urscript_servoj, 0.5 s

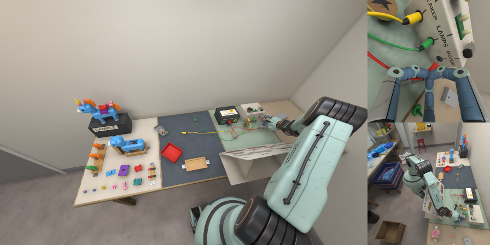R joints 54 62 80 94 38 -76, 502 -494 36, 74 -6 -67, 33 -84 43, 1, tips 0 -9 133, 5 4 130, -9 7 133. Torso joints 305. Base. Camera 45 196 748, 61 -11 -78, -18 -98 0
servoj([0.9484, 1.0908, 1.3966, 1.6465, 0.6688, -1.3275])
rq_move(253)
set_thumb([0.000, -0.009, 0.133])
set_index([0.005, 0.004, 0.130])
set_middle([-0.009, 0.007, 0.133])
set_torso([0.305])
set_base([0.000, 0.000, 0.0000])

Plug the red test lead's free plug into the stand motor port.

servoj([0.9270, 1.0834, 1.3862, 1.6075, 0.6123, -1.2683])
rq_move(255)
set_thumb([0.000, -0.002, 0.129])
set_index([0.002, 0.001, 0.128])
set_middle([-0.002, 0.001, 0.128])
set_base([0.000, 0.000, 0.0001])
